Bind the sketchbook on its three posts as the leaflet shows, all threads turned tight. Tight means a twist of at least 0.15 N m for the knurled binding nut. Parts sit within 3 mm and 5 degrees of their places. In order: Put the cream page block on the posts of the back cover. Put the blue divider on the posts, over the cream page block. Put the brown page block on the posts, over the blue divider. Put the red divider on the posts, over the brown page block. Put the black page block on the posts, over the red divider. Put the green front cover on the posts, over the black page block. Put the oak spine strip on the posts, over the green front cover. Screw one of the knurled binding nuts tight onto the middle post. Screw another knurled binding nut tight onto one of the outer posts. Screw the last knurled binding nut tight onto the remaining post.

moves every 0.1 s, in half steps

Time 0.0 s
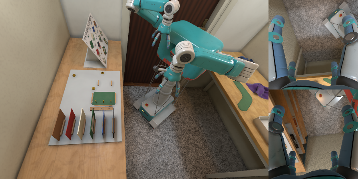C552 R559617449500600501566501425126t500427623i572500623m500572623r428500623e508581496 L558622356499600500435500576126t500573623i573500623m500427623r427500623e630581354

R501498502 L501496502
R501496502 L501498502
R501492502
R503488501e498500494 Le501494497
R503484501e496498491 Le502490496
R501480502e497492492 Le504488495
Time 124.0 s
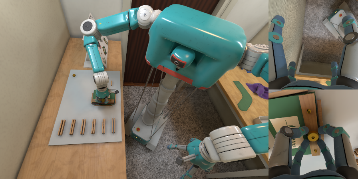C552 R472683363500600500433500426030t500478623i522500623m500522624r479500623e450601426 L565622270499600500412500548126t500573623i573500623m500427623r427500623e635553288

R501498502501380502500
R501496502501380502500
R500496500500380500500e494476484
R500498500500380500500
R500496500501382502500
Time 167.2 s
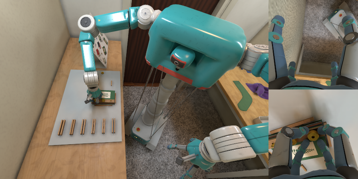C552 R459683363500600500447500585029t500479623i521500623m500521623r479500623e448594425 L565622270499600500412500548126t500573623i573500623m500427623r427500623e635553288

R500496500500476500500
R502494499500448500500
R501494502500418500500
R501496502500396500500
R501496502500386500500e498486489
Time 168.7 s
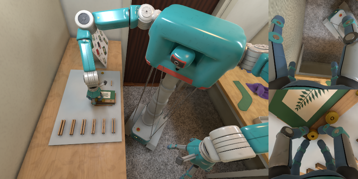C552 R459682362500600500515500401029t500479623i521500623m500521623r479500623e447587420 L565622270499600500412500548126t500573623i573500623m500427623r427500623e635553288

R501498502500384500500
R501498502500384500500e499486488
R501498502501384502500
R501496502501384502500
R501496502503384501500
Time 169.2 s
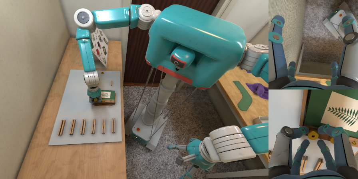C552 R459683362500600500590500456029t500479623i521500623m500521623r479500623e446584418 L565622270499600500412500548126t500573623i573500623m500427623r427500623e635553288

R501496502500384500500
R501498502500384500500
R501498502501384502500
R501498502501384502500e501488487
R501498502502384499500
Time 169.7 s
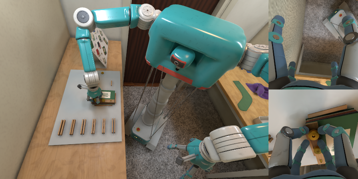C552 R459683363500600500574500567029t500479623i521500623m500521623r479500623e446582416 L565622270499600500412500548126t500573623i573500623m500427623r427500623e635553288

R501496502502384499500
R501496502501384502500
R501498502500392500500t500504500i496500500m500496500r504500500
R501500502500432500500t500505500i495500500m500495500
R501500502500474500500t500505500r505500500
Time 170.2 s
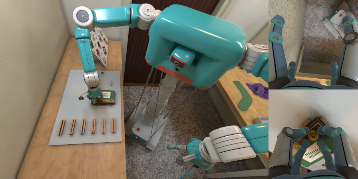C552 R459683363500600500490500600024t500482623i519500623m500519623r481500623e447581415 L565622270499600500412500548126t500573623i573500623m500427623r427500623e635553288

R501500502t500505500i495500500m500495500r505500500
Rt500505500i495500500m500495500r505500500
Rt500501499i499500499m500498499r501500499
Rt500505497i492500496m500492496r507500496
R501498502500508500500t500509494i486500492m500486492r513500492
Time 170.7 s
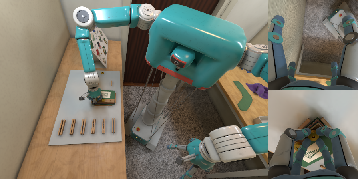C552 R459683363500600500488500599018t500485623i516500623m500516623r484500623e447581414 L565622270499600500412500548126t500573623i573500623m500427623r427500623e635553288

R501498502500546500500t500512494i483500491m500483491r516500491
R501498502498588501500r515500492e500502500
R501498502498608501500r514500493
R501500502499612498500i485500492
R501500502499614498500t500509496i487500494m500486493r511500495
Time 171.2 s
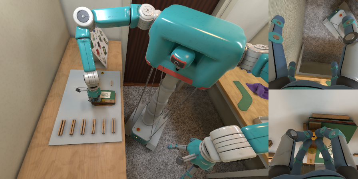C552 R459682362500600500567500574010t500490621i514500622m500514622r488500621e446581416 L566622270499600500412500548126t500573623i573500623m500427623r427500623e635553288

R501504502500614500500t500502499i493500497m500493497r506500497
R501506502500612500500i491500496m500491496r507500497e501510502
R501506502499612498500t500503498i490500495m500490495r509500496
R501506502499612498500t500504498i489500495m500489495r510500495
R503506501500612500500t500505497i487500493m500487493r511500494
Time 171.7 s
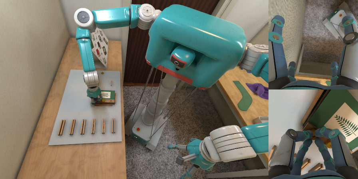C552 R459682362500600500599500490010t500490621i514500622m500514622r488500621e446584417 L566622270499600500412500548126t500573623i573500623m500427623r427500623e635553288

R503506501500612500500
R503506501497612499500e501508504
R503506501497612499500
R503506501499612498500
R503506501499614498500
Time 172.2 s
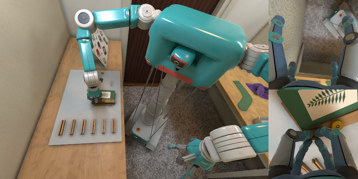C552 R459682363500600500531500405010t500490621i514500622m500513622r488500621e446586419 L566622270499600500412500548126t500573623i573500623m500427623r427500623e635553288

R502506499499614498500
R502506499499612498500
R502506499500612500500e503514501
R502506499498612501500
R502506499497612499500
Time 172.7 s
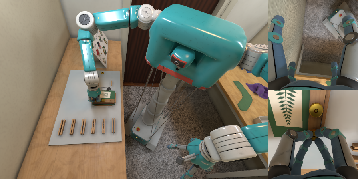C552 R459682363499600500441500419010t500490621i514500621m500513622r488500621e447589421 L566622270499600500412499548126t500573623i573500623m500427623r427500623e635553288

R502506499497612499500e502514503
R501506497499612498500
R501506497500612500500
R499506498498614501500
R499506498497614499500e503514505
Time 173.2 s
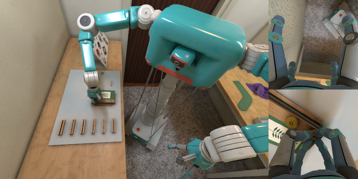C552 R459682362500600500402500521010t500490620i514500622m500513622r488500621e447592423 L566622271499600500412499548126t500573623i573500623m500427623r427500623e635553288

R500506500497612499500t500506497r512500494
R500506500498612501500t500502499i492500496m500492496r507500496
R500506500500606500500t500495501i500500499m500501499r498500500
R498506501500566500500t500490503i507500502m500507502r492500502
R498506501500524500500t500488503i508500502m500508502r490500502
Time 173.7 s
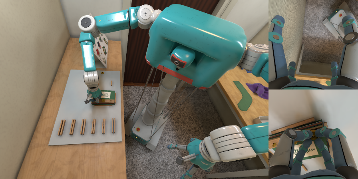C552 R459682362500600500448500585015t500487620i516500622m500516622r486500621e448595425 L566622270499600500412500548126t500573623i573500623m500427623r427500623e635553288

Rt500487504i509500503m500509503r489500503
Rt500490502i505500501m500506501
Rt500498500i502500500m500502500r498500501
Rt500502500r501500500
Ri499500500m500499500
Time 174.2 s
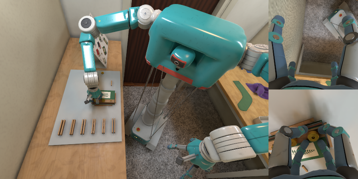C552 R459684362500600500448500586032t500477623i522500623m500522623r478500623e448596425 L565622270499600500412500548126t500573623i573500623m500427623r427500623e635553288

R501496502t500502500m500499500
hold
hold
R501494502500476500500e497488495
R501492502500446500500
R501494502500418500500
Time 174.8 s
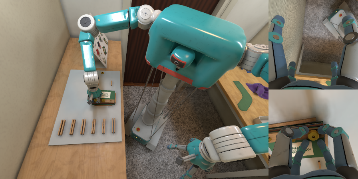C552 R459683362500600500427500569030t500479623i521500623m500521623r478500623e448594424 L565622270499600500412500548126t500573623i573500623m500427623r427500623e635553288

R501496502500396500500
R501498502500386500500
R502498499500384500500
R502498499500384500500e498486487
R501496502500384500500
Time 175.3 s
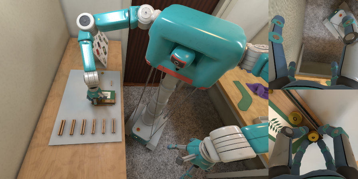C552 R460683362500600500404500471030t500479623i521500623m500521623r478500623e447591422 L565622270499600500412500548126t500573623i573500623m500427623r427500623e635553288

R499496503501384502500
R501498502501382502500
R501498502500382500500
R501496502502384499500e499488491
R501496502503384501500
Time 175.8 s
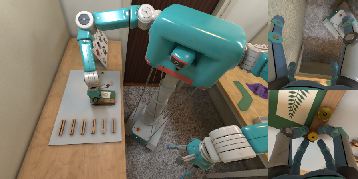C552 R460683362500600500481500402030t500479623i521500623m500521623r478500623e447588421 L565622270499600500412500548126t500573623i573500623m500427623r427500623e635553288

R500496500501384502500
R501498502500384500500e499488491
R501498502500384500500
R501498502500384500500
R501496502500384500500
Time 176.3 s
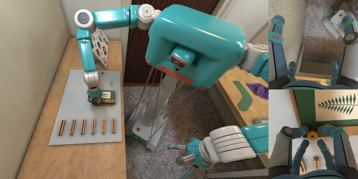C552 R460683362500600500578500437030t500479623i521500623m500521623r478500623e447586419 L565622270499600500412500548126t500573623i573500623m500427623r427500623e635553288

R499496503501384502500
R501498502501382502500e501490487
R501498502501382502500
R500496500500384500500
R501496502502384499500
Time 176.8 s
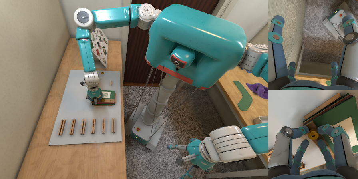C552 R459683362500600500592500540030t500479623i521500623m500521623r478500623e447583417 L565622270499600500412500548126t500573623i573500623m500427623r427500623e635553288

R501498502501384502500
R501498502501384502500e501490490
R501496502500384500500
R501496502500384500500
R501498502501392502500
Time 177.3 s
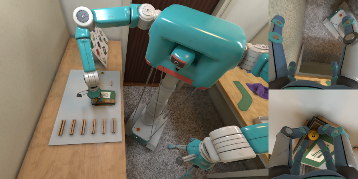C552 R459683363500600500509500600030t500479623i521500623m500521623r478500623e447581415 L565622270499600500412500548126t500573623i573500623m500427623r427500623e635553288

R501504502500430500500
R501508502500474500500
hold
hold
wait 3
R498500501
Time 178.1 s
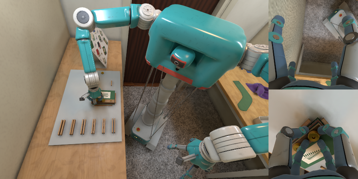C552 R460684363500600500488500599030t500479623i521500623m500521623r479500623e447581414 L565622270499600500412500548126t500573623i573500623m500427623r427500623e635553288

hold
hold
hold
R500496500t500506500i495500500m500495500r505500500
R500494500
Rt500506500i494500500m500495500r505500500
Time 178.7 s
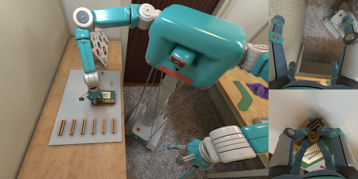C552 R459684362500600500488500599022t500483624i518500624m500518623r482500623e447581414 L565622270499600500412500548126t500573623i573500623m500427623r427500623e635553288

R501496502500502500500t500506500i494500500m500494500r505500500
R501496502500504500500t500501500i499500500m500499500r505500500
R501496502500512500500t500503498i496500498m500496498r503500499
R501498502500546500500t500507495i489500494m500490494r509500495e501498497
R501498502499584498500t500510495i485500493m500486493r512500493
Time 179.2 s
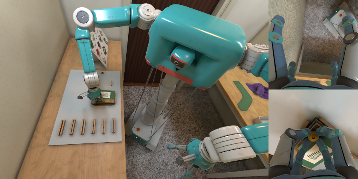C552 R459684362500600500513500599018t500485623i516500623m500516623r484500623e447581414 L565622270499600500412500548126t500573623i573500623m500427623r427500623e635553288

R501498502497604499500i487500493m500488494
R501496502498610501500
R501496502500612500500
R501496502499614498500e499504503
R501496502499614498500
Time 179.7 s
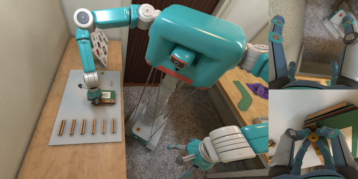C552 R459684362500600500592500540018t500485623i515500623m500516623r485500623e447583416 L565622270499600500412500548126t500573623i573500623m500427623r427500623e635553288

R503496501500612500500
R501496502500612500500
R501496502498612501500
R501496502498614501500
R500496500500614500500e501506504
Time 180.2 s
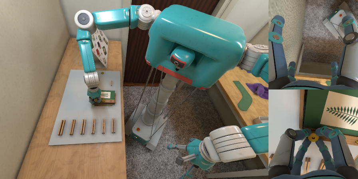C552 R459684362500600500586500449018t500485623i515500623m500516623r484500623e447586418 L565622270499600500412500548126t500573623i573500623m500427623r427500623e635553288

R500496500499612498500
R503496501497612499500
R502498503498612501500e501506504
R501496502500612500500
R501496502500614500500
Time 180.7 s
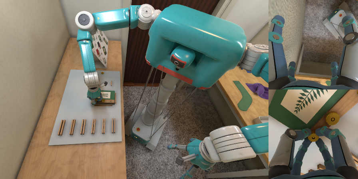C552 R459684362500600500489500401018t500485623i515500623m500516623r484500623e447588419 L565622270499600500412500548126t500573623i573500623m500427623r427500623e635553288

R501496502497614499500
R501496502497612499500
R501496502500612500500e501506504
R501498502500612500500
R501496502498612501500
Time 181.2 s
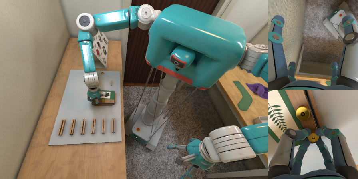C552 R459684362500600500413500450018t500485623i515500623m500516623r484500623e447591421 L565622270499600500412500548126t500573623i573500623m500427623r427500623e635553288

R501496502497614499500
R501498502499614498500e502510506
R501496502500612500500
R501496502500612500500t500507497i491500496m500491496r509500496
R501498502498612501500t500502499i497500499m500497499r503500499
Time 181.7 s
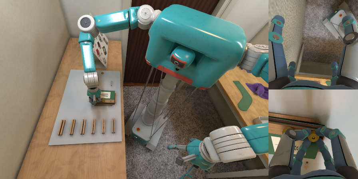C552 R459684362500600500420500560018t500485623i516500623m500516623r484500623e448594424 L565622270499600500412500548126t500573623i573500623m500427623r427500623e635553288

R501498502498606501500t500499500i501500500m500501500r499500500e502508506
R501496502500566500500t500498500i502500500m500502500r498500500
R501498502500524500500t500497500i503500500m500503500r496500500
R501498502t500496500i504500500m500504500r496500500
Ri503500500
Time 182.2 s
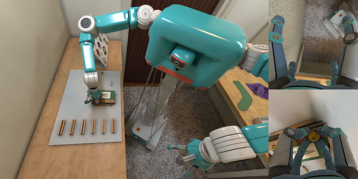C552 R459684362500600500449500586026t500481624i519500623m500520623r481500623e448595424 L565622270499600500412500548126t500573623i573500623m500427623r427500623e635553288

Rm500501500
R501498502500496500500t500498500
R501496502500476500500
R499494503500448500500
R498494501500418500500
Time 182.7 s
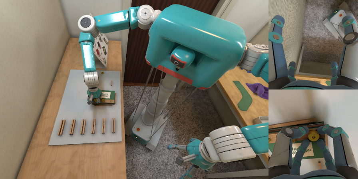C552 R459683362500600500428500569029t500479624i521500623m500521623r479500623e448595424 L565622270499600500412500548126t500573623i573500623m500427623r427500623e635553288

R500496500500396500500m500501500
R501496502500386500500
R499498503500384500500e498486489
R501498502501384502500
R500496500501384502500
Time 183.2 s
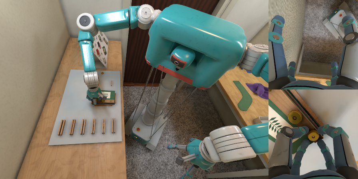C552 R459683362500600500404500471030t500479624i521500623m500521623r479500623e447591423 L565622270499600500412500548126t500573623i573500623m500427623r427500623e635553288

R501496502502382499500
R499498503502384499500
R501498502500384500500e498484489
R501496502500384500500
R500496500501382502500
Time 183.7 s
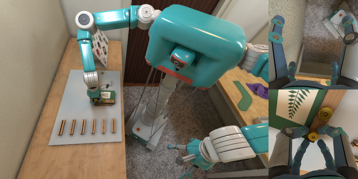C552 R459683362500600500470500405030t500479624i521500623m500522623r479500623e447588420 L565622270499600500412500548126t500573623i573500623m500427623r427500623e635553288

R500498500501382502500
R501498502500384500500
R501496502500384500500
R501496502501384502500e499486488
R501498502501384502500
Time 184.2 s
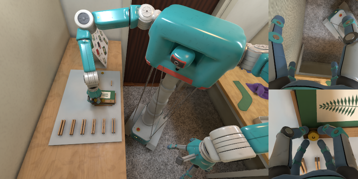C552 R459683362500600500578500437030t500479624i521500623m500522623r479500623e447586419 L565622270499600500412500548126t500573623i573500623m500427623r427500623e635553288

R500498500502384499500
R501498502502382499500
R501496502500382500500
R501496502500384500500e501488490
R501496502501384502500
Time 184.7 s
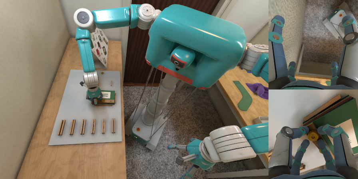C552 R459683362500600500592500540030t500479624i521500623m500522623r479500623e447583417 L565622270499600500412500548126t500573623i573500623m500427623r427500623e635553288

R500498500501384502500
R501498502500382500500
R501496502500382500500
R501496502500384500500
R501498502500392500500e501488490
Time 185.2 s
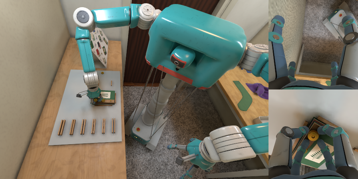C552 R459683362500600500508500600030t500479624i521500623m500522623r479500623e447582415 L565622270499600500412500548126t500573623i573500623m500427623r427500623e635553288

R501502502501432502500
R501504502500474500500
R500502500500496500500
Ri501500500
Rr499500500
hold
R499500503t500505500i496500500m500495500r503500501
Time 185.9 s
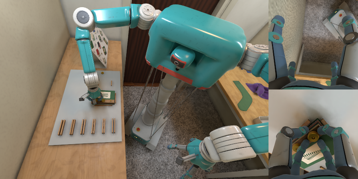C552 R459684362500600500487500599030t500479624i521500623m500522623r479500623e447581413 L565622270499600500412500548126t500573623i573500623m500427623r427500623e635553288

R499498503t500506500r504500501
R499496503i495500500m500494499
Rt500506500i495500500m500494500r506500500
R498498501500504500500t500501500i495500500m500495500r506500500
Rt500501499i499500500m500499500r504500500
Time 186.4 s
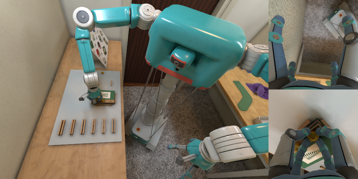C552 R459684362500600500488500599019t500484624i516500624m500517624r483500624e447581414 L565622270499600500412500548126t500573623i573500623m500427623r427500623e635553288

R499498503500512500500t500510495i488500494m500488494r512500494
R498500501498548501500t500518490i478500486m500477486r523500486
R498500501498584501500t500523486i470500479m500470479r530500478
R499498503500604500500
R499496503500612500500i472500481r528500480
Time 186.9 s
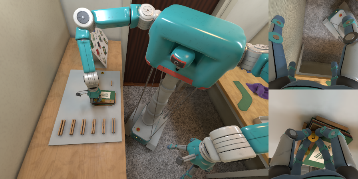C552 R459684363500600500541500591016t500486623i514500623m500515623r485500623e447582415 L565622270499600500412500548126t500573623i573500623m500427623r427500623e635553288

R501496502498612501500
R501496502498612501500e501506504
R501496502499612498500
R500498500499614498500
R500496500498614501500e499504503
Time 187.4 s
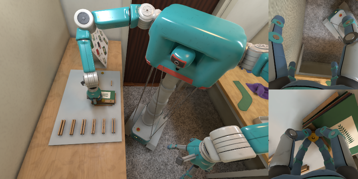C552 R459684363500600500599500510016t500486623i515500623m500515623r485500623e447585417 L565622270499600500412500548126t500573623i573500623m500427623r427500623e635553288

R501496502498612501500
R500496500500612500500
R500496500499612498500
R501496502497612499500
R501498502498614501500e501506504
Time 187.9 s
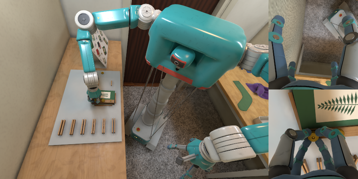C552 R459684363500600500559500419016t500486623i515500623m500515623r485500623e447587419 L565622270499600500412500548126t500573623i573500623m500427623r427500623e635553288

R500498500500614500500
R500496500500612500500
R501496502498612501500
R501498502497612499500
R499498503497614499500e500506507
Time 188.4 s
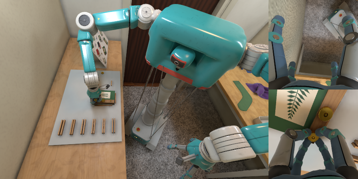C552 R459684362500600500459500409016t500486623i515500623m500515623r485500623e447590421 L565622270499600500412500548126t500573623i573500623m500427623r427500623e635553288

R501498502500614500500
R503498498499614498500i470500480r524500484
R502498499497614499500i468500478m501471479r523500485
R501498502498612501500i470500479m501471479
R501498502500612500500i469500478m501471479r524500484e501506502
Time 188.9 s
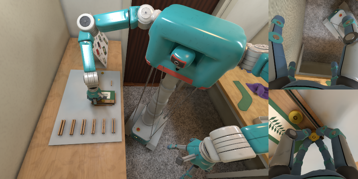C552 R459684362500600500401500489016t500486623i516500623m500515623r487500622e447593423 L565622270499600500412500548126t500573623i573500623m500427623r427500623e635553288

R501498502500614500500m502471479
R499498503498614501500t500516491i476500486m501477486r519500489
R499498503498614501500t500506497i491500496m501492496r507500497
R499498503500606500500t500499500i501500500m500501500r499500500
R499498503500566500500t500498500i502500500m500502500r498500500
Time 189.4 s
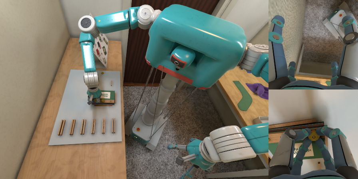C552 R459684362500600500440500580018t500484623i517500623m500516623r486500622e448596425 L565622270499600500412500548126t500573623i573500623m500427623r427500623e635553288

R499500503500524500500t500497500i503500500m500503500r497500500
Rt500497500i504500500m500504500r497500500
Rt500497499i504500500r497500499
Ri504500500
R501496502500496500500i504500501r499500500
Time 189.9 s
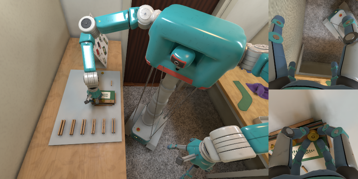C552 R459684362500600500449500586027t500480623i520500623m500520623r482500622e448596425 L565622270499600500412500548126t500573623i573500623m500427623r427500623e635553288

R500494500500476500500i504500501
R499494498500450500500e497488492
R500494500500420500500i499500500r499500501
R500496500500396500500i498500500r498500501
R500496500500386500500
